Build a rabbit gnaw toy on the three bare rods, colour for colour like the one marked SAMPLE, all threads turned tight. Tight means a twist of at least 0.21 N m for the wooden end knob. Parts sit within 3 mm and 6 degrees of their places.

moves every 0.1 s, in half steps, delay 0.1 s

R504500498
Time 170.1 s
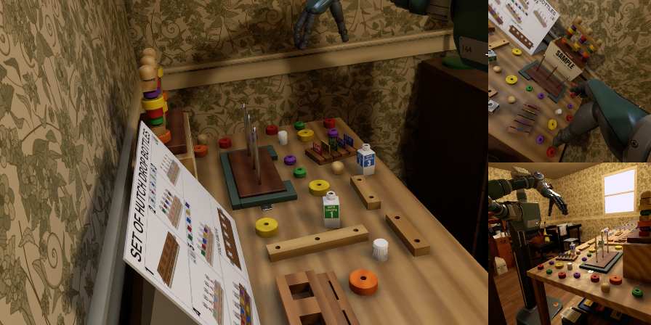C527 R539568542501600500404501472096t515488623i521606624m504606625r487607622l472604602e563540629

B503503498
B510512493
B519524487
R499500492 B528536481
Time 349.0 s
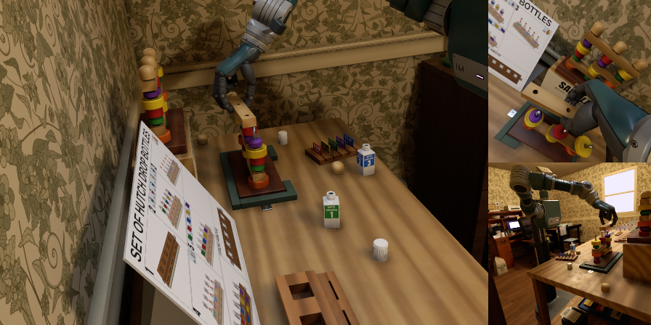C527 R483591503502599489402500479025t515526624i523565625m506566625r490543556l478541551e548524582

R497504525
R500502507
hold
R504500498
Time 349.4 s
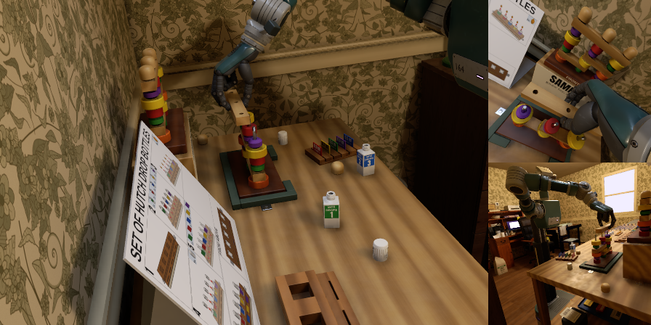C527 R482592508502599490401500484025t515526624i523565625m506566625r490543556l478541551e550525586

R507500497
R519502501502502501500
R530504502
R534504500502502501500
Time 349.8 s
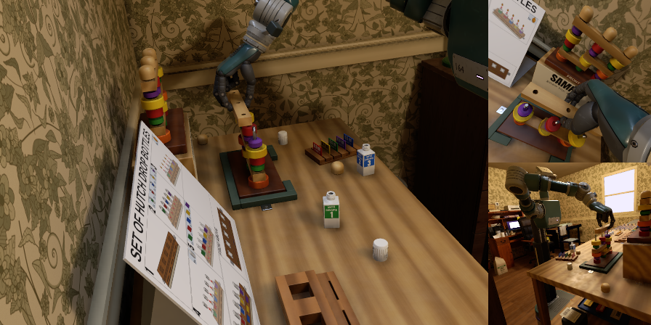C527 R484592508501600490401500485025t515526624i523565625m506566625r490543556l478541551e551525586

R530506499500502500500
R517508500
R508512499
R502516497
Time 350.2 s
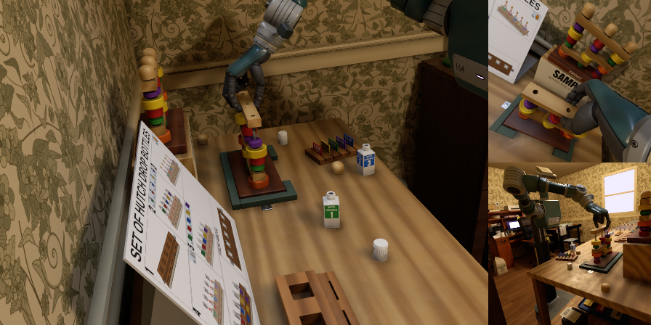C527 R489594509501600490401500486025t515526624i523565625m506566625r490543556l478541551e552525589

R502522497e495504497
R503528500
R503532500t501517496i499490498
R503530500
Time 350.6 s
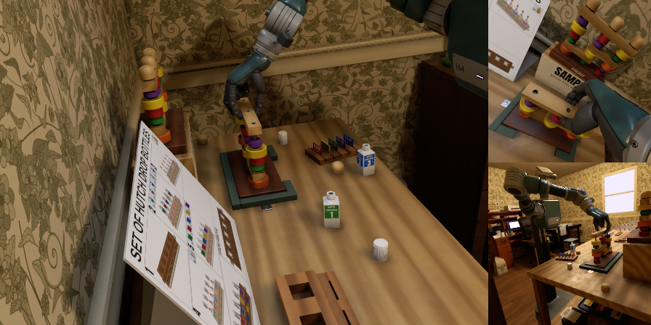C527 R489599509501600490401500486025t515526624i523565625m506566625r490543556l478541551e551526588

R502520497
R502508497
hold
hold
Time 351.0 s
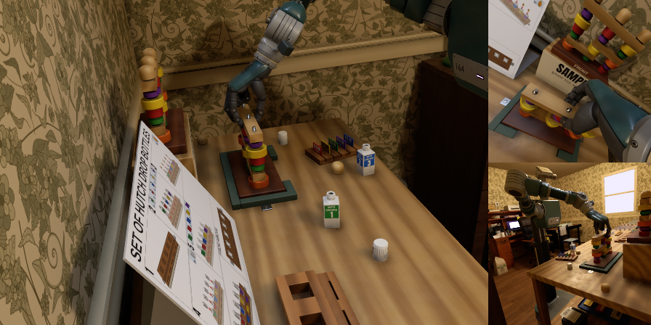C527 R489603509501600490401500486025t514526624i524565626m506566625r490543556l478541551e550529588

hold
R503502500t501509498i500495499m500496499
R503504500t499500500i500499500m500499500
R503502500t500499500i500501500m500501500
R504498498t500499500i499502500m500502500
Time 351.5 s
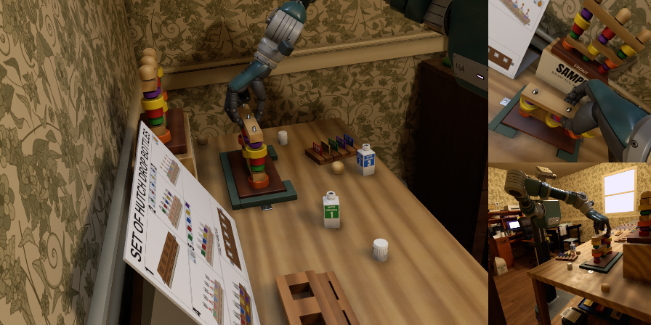C527 R489603509501600490401500486026t515525624i524566626m506566625r490543556l478541551e550529588

R506478499502496501500t500499500i500502500m500503500
R514456500502490501500t500498500i500503500m500503500
R539442501502478501500t500492500i500510499m500508500r500498504l500499503e530476527
R568446497503464500500t501491500i500511499m500510500
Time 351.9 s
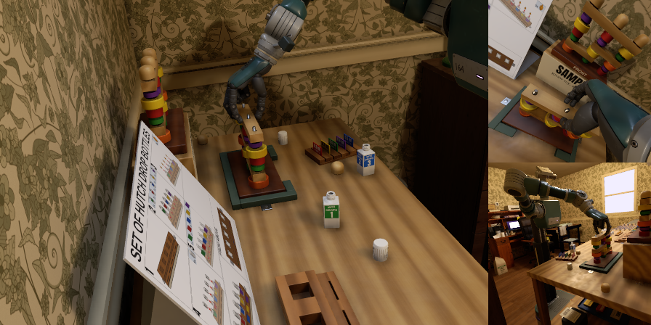C527 R490599509501600491401500483031t514523625i524568626m506569625r490543556l478541551e551527589

R597476496504448501500r500498507l501498506
R612516494506436502500r500500504
R614556496505426503500t500499500r500500504l500500503e528536550
R611578493505422503500l500500502e518544540
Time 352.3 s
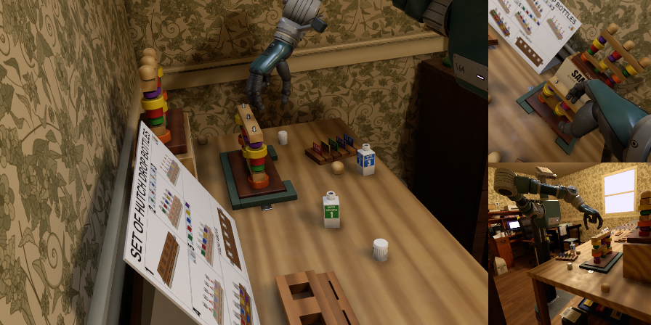C527 R510595508503600495416500446050t515514625i524579625m506579625r490541563l479539557e560529600

R607590491505422503500r500500502e508562533
R604596489505424503500e498566520
R595598487502430504500r500499501l501500501e492562511
R584594486502440504500r500499501e484560498
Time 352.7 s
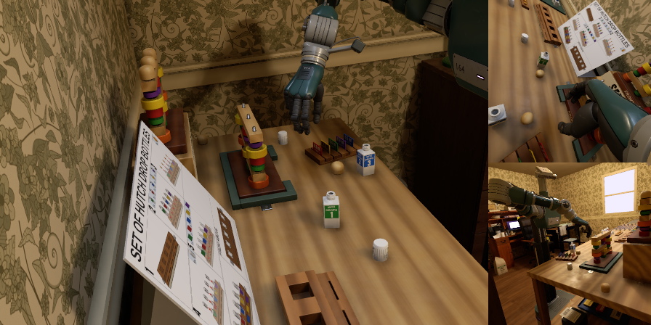C527 R529611507502600499450500413050t515514625i524579625m506579625r490541565l478539558e561537604

R560580489500458503500
R535560493502476501500
R515532496500490500500
R507512497
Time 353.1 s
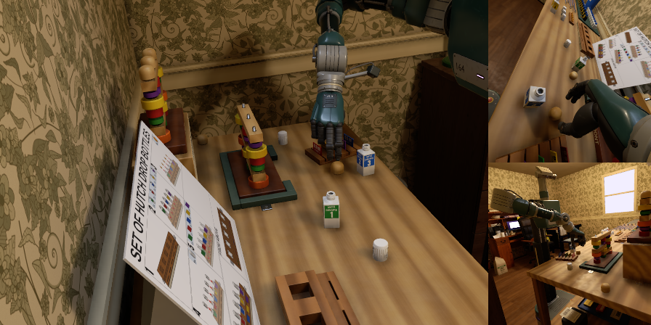C527 R541628505500600500481500402050t515514625i524579625m506579625r490540566l479539559e557547603

hold
hold
R503520500t500503500i500497500m500497500
R504538501t500505500i500495500m500495500
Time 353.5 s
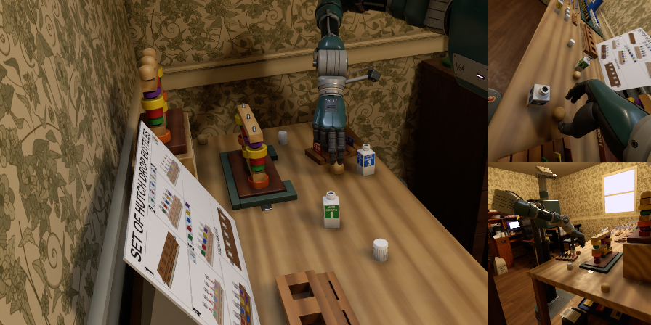C527 R542628505500600500481500402050t515514625i524579625m506579625r490540566l479539559e557548603

R504544501t500505500i500495500m500495500
R503536500t500505500i500495500m500495500
R503524500t500505500i500495500m500495500
R504514498t500504500i500496500m500495500
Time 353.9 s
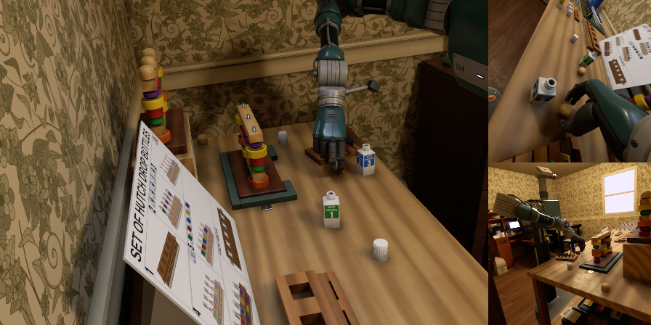C527 R542636505500600500481500402040t515519625i524574625m506574625r490540566l479539559e556552603

R504506498t500505500i500495500m500495500
R502502497t500505500i500496500m500495500
R501500498t500505500i500496500m500495500
Rt500500499i500495500m500495500
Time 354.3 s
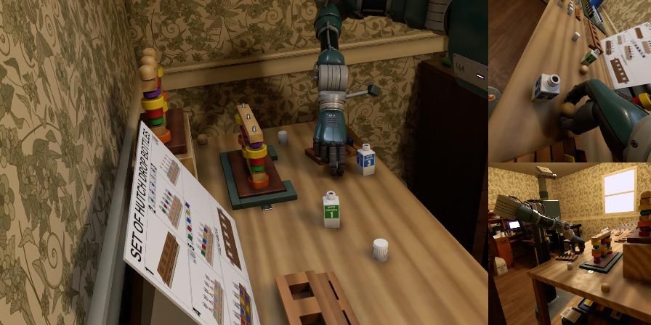C527 R542638505500600499481500402028t515525625i524568625m506567625r490540566l479539559e556553602

Rt500505499i500499500m500499500
Rt500510497i499498499m500498498r500500498l500500498
R501498498t501515497i499497499m500497498r500500497
R501486498t501512497i499495499m500495498r500500497l501500497
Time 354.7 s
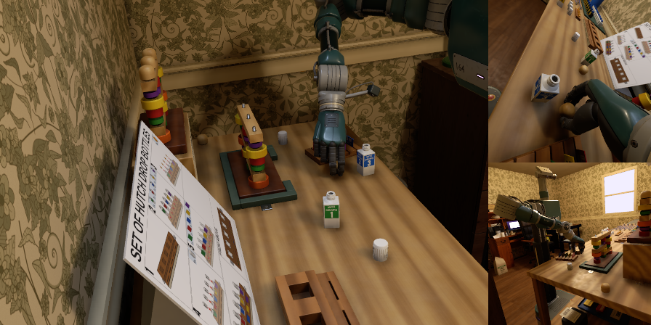C527 R542638505500600499481500402026t515525624i524567625m506566626r490540565l479539559e556553602

R501472498500496500500m500494498r500500497
R494452501502490501500t501510498i499494498r500500497l501501498e512480511
R482436504502482501500r500500497l500500498e517478517
R461420509500474500500e519488518
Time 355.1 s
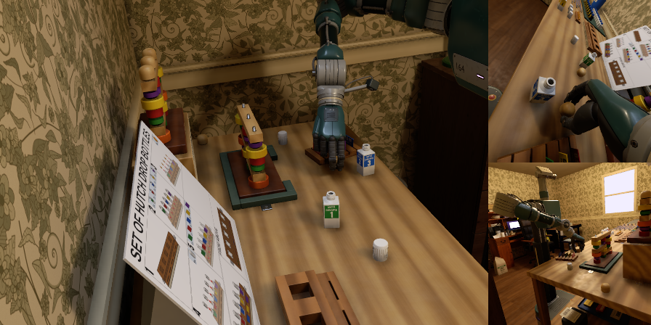C527 R541633506500600500484500401025t515527624i524567625m506567625r490540561l479540556e557551603

R442412515500464500500r500501497l500500498e510494507
R420410522501452498500
R406412524501442498500
R398412525500436500500r499501498l500501498
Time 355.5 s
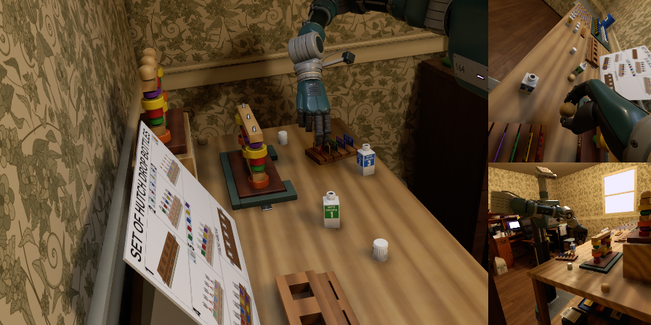C527 R529616510500600500508500400025t515526624i524567625m506566625r490541558l479540553e559548605

R396416524500436500500
R391420525500438500500e439480417
R390430527503440500500r500502499l500501499
R393448529503450500500
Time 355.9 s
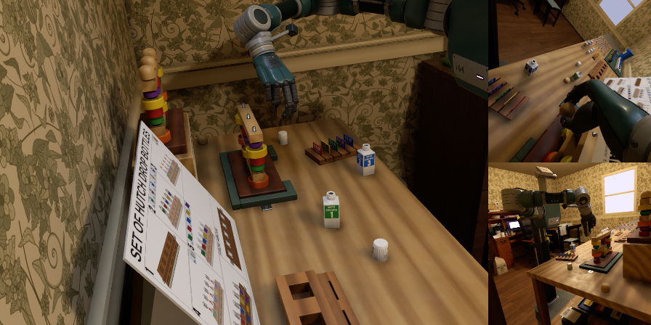C527 R508599515500600499549499413025t515526624i524567625m506566625r490541556l478541551e549546593

R401468528503460500500
R418486525502472501500
R442498520503482502500
R468504514504490501500
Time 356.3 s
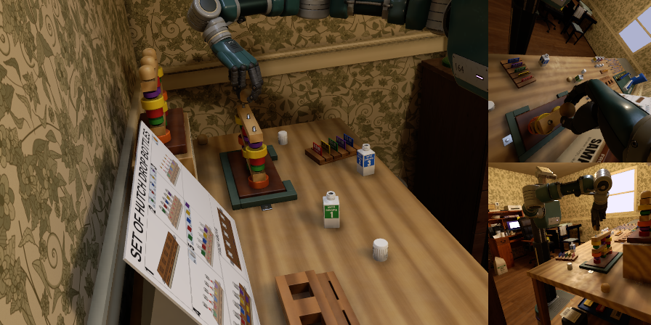C527 R487591521501600498573498431025t515526624i524567625m506566625r490543556l478542551e538545573

R488504506
hold
hold
R510504510
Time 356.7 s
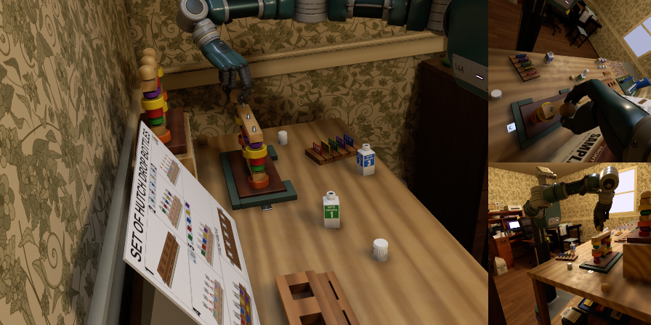C527 R482592524501600499576499435025t515526624i524567625m506566625r490543556l478542551e536546567

R518506520e509498529
R521508525e513496534
R518508520
R510510510
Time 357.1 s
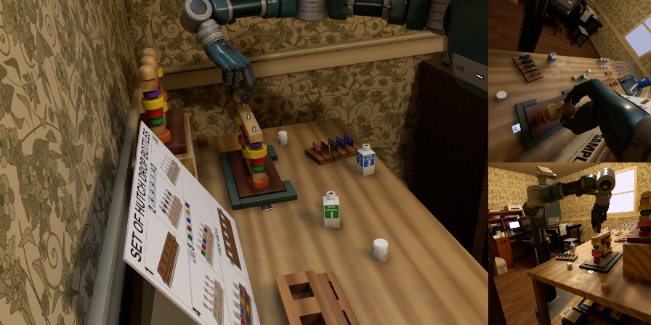C527 R485593527500600500575499434025t515526624i524567625m506566625r490543556l478542551e537545572

R504508501
R504506498
R504504498
hold
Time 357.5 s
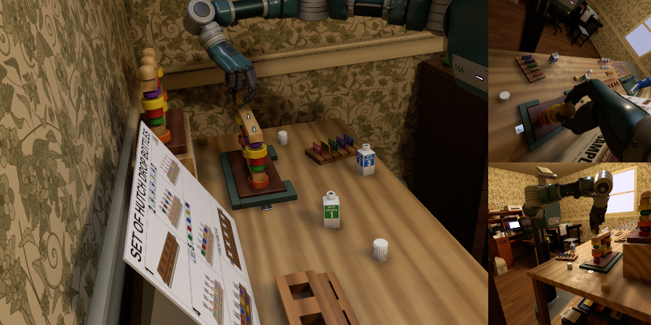C527 R486595528501600500576499434025t515526624i524567625m506566625r490543556l478542551e538546574

R503500500
hold
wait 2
R504500498
R504504498
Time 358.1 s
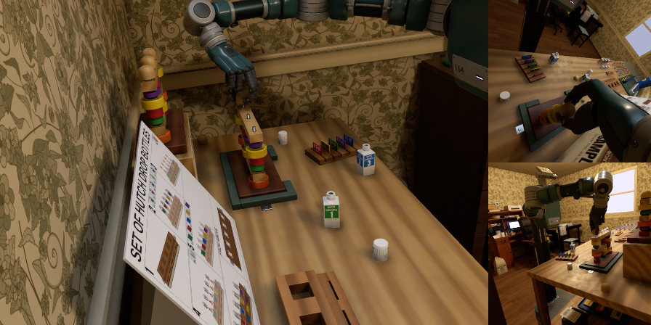C527 R486595528501600500575499434025t515526624i524567625m506566625r490543556l478542551e538546574

hold
R503504500
R503504500
R504504498
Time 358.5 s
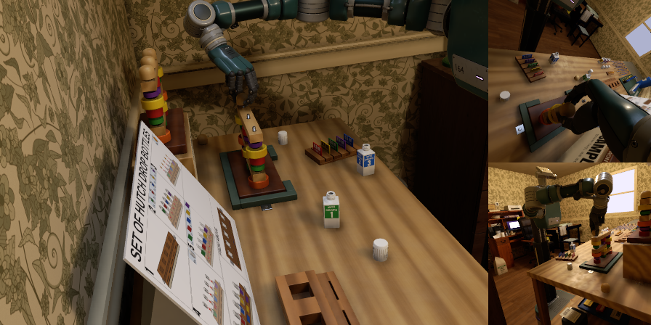C527 R486596529501600500576499434025t515526624i524567625m506566625r490543556l478542551e538547574

R502504497
hold
R503504500
hold
R504498498
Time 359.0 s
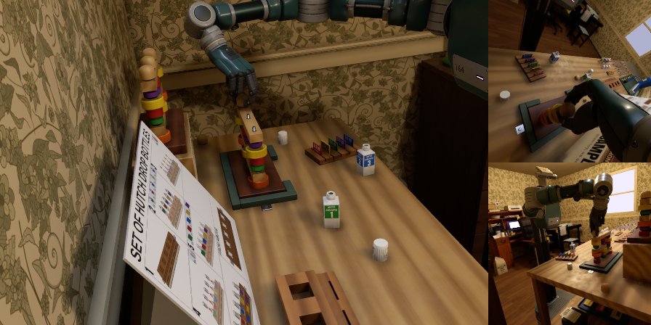C527 R486597528501600500576499434025t515526624i524567625m506566625r490543556l478542551e538547574

hold
hold
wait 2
R501500498
R503500500500502500500t502513497m500494498
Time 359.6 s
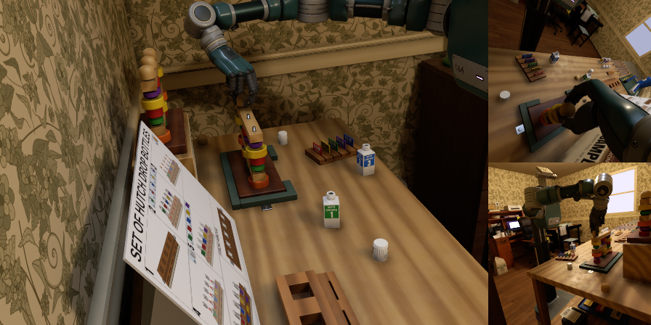C527 R486597528501600500575499434025t515526624i524567625m506566625r490543556l478542551e538547574

R503500500500532500500t502519495i499491498m499491497
R503500500499568502500t502520494
R503500500499592502500m500490496
R503498500500598500500
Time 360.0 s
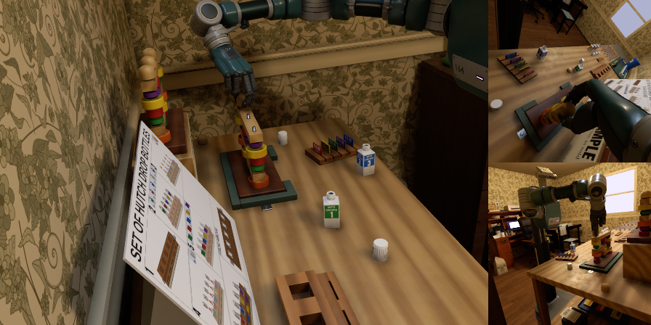C527 R486597529500600500553500415024t515527624i524567625m505566625r490543556l478542551e541548581

R503498500500598500500
R503498500500598500500
R504498498500598500500
R502498497500600500500
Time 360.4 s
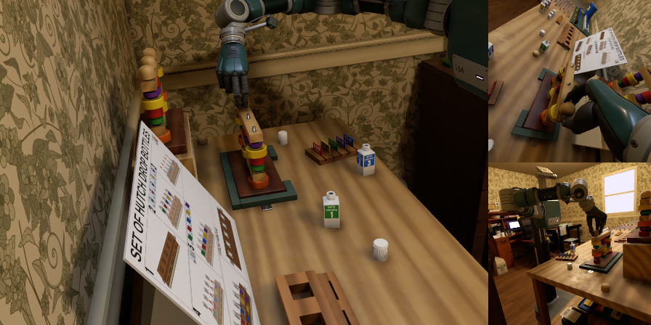C527 R486597529501600501487501401024t515527624i524567625m506566625r490543556l478542551e552547597

R502498497500600500500
R502498497499598502500
R502498497499598502500
R502500497500598500500
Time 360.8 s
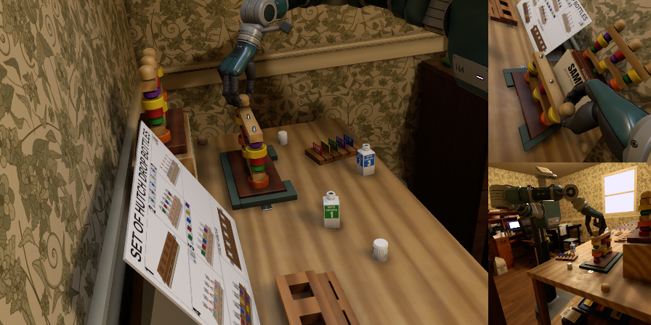C527 R486597529501600500427501432024t515527624i524566625m507566625r490543556l478542551e559542604

R502500497500600500500
R502498497500600500500
R502498497500600500500
R502500497500600500500
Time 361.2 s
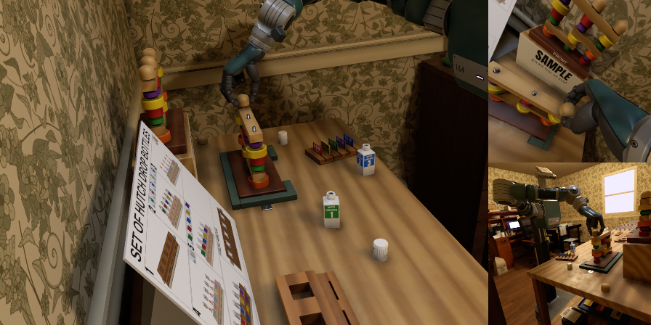C527 R486597529501600499400501494024t515527624i524566625m507566625r490543556l478542551e557537601

R502500497500600500500
R502500497500600500500t504520494
R504500498500600500500
R504500498498598499500
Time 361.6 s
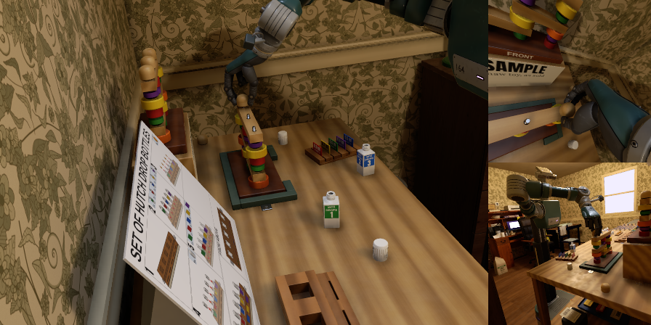C527 R486597528499600498419500559024t514527624i524566625m506566625r490543556l478542551e548534588

R504500498498598499500
R504500498500600497500
R502500497500600497500
R504500498500600497500
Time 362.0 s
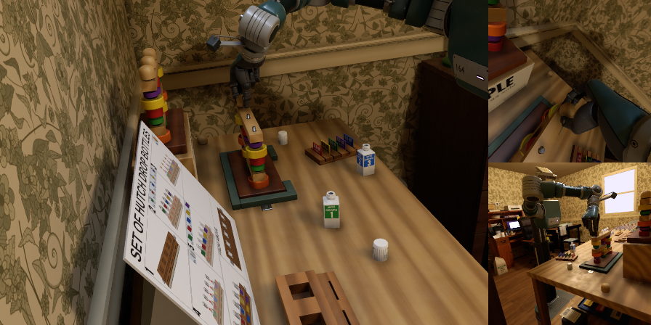C527 R486597528498600499475501597024t515527624i524566625m506566625r490543556l478542551e540536574

R504500498500600497500
R504500498500600497500
R504500498498582499500
R504500498498546499500
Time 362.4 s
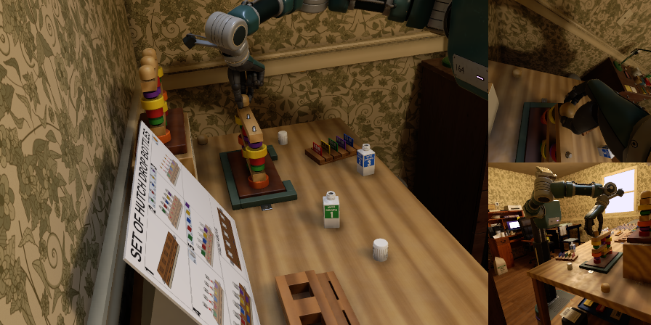C527 R486597528498600501542500591024t515527624i524566625m506566625r490543556l478542551e536538561

hold
hold
R504500498501496498500t504516496i499493498m499493498e503486490
R504500498501492498500t501506499i500497499m500497499e504480488
